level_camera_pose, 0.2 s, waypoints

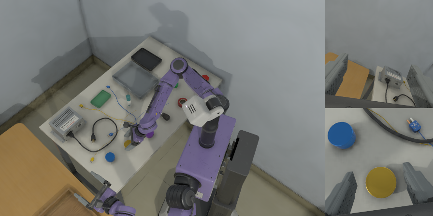R -201 1625 880, -58 81 -7, -11 0 99, 74. L -315 1290 504, -79 7 61, 58 -25 78, 94. Base. Camera 1669, -1 83 56, 100 1 0
R450906470442581493489500599074 L421822376421507561558475578094 B500500500

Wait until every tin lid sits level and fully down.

R453895470442581494489500599087
